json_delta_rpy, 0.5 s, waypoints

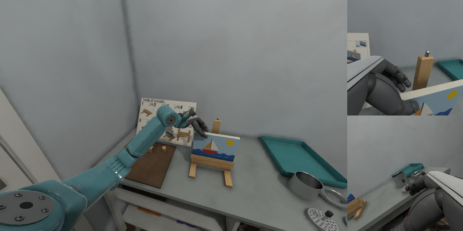R 412 -289 84, 34 90 -27, 94 -32 9, 96, tips 15 -12 123, 21 106 124, 4 106 125. L 642 220 219, 29 -67 -69, -92 -38 -2, 31, tips 15 -24 124, 21 -69 126, 4 -70 126. Base. Head 38 26. Camera 187 56 535, 71 55 -44, 61 -79 0

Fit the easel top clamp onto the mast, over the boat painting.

{"right": {"position": {"x": -0.1, "y": 0.1, "z": 0.1}}, "left": {"position": {"x": -27.4, "y": 93.0, "z": 21.7}, "rotation": {"roll": 0.1, "pitch": 1.9, "yaw": -1.2}, "grip": 0.84, "thumb": {"thumb_x": -0.1, "thumb_y": 26.4, "thumb_z": 0.1}, "index": {"index_x": 0.1, "index_y": -26.8, "index_z": 0.2}, "middle": {"middle_x": -0.1, "middle_y": -25.8, "middle_z": 0.1}}, "base": {"forward": 0.1, "left": -0.1, "turn_left": 0.0}, "head": {"pan": -0.1, "tilt": 0.1}}
